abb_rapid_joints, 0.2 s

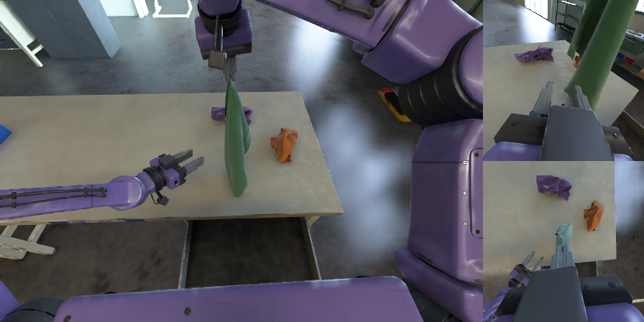R joints 127 10 84 72 -36 -117 96, 542 1 1245, 36 -7 -93, 6 -99 9, 2. L joints 131 64 22 137 -45 30 -59, 482 128 1003, 71 -63 -32, -67 -75 0, 40. Torso joints 770. Base. Head -3 54. Camera 123 -4 1476, 58 -3 -81, -5 -100 0
T_ROB_R: MoveAbsJ [127.1,9.9,83.7,72.4,-36.5,-116.6,95.5], vmax, fine, tool0;
T_ROB_R: g_MoveTo 1.9;
T_ROB_L: MoveAbsJ [130.8,63.6,22.3,136.5,-45.5,29.6,-59.2], vmax, fine, tool0;
T_ROB_L: g_MoveTo 40.0;
Set_torso [769.7];
Set_base [0.0,0.0,0.0];
Set_head [-3.0,54.4];

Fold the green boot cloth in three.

T_ROB_R: MoveAbsJ [128.8,5.0,80.0,66.6,-33.7,-118.3,103.3], vmax, fine, tool0;
T_ROB_R: g_MoveTo 0.0;
T_ROB_L: MoveAbsJ [128.9,57.0,23.5,138.2,-41.2,43.3,-64.5], vmax, fine, tool0;
